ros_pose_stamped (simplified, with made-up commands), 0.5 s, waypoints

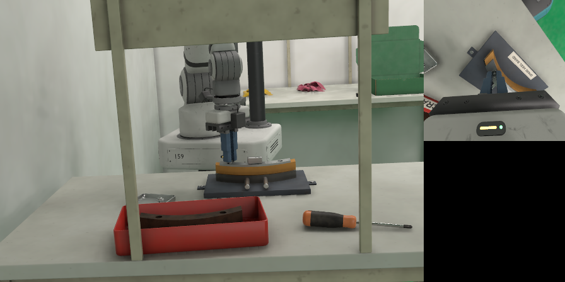R 420 189 926, -1 -1 -100, -88 48 0, 9. Camera 1737 568 1255, -93 -30 -21, -29 95 -6
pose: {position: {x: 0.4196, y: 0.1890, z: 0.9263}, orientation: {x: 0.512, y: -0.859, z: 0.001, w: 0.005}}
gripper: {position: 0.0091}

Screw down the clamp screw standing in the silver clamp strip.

pose: {position: {x: 0.4206, y: 0.1902, z: 0.9262}, orientation: {x: -0.085, y: -0.996, z: 0.004, w: 0.003}}
gripper: {position: 0.0000}
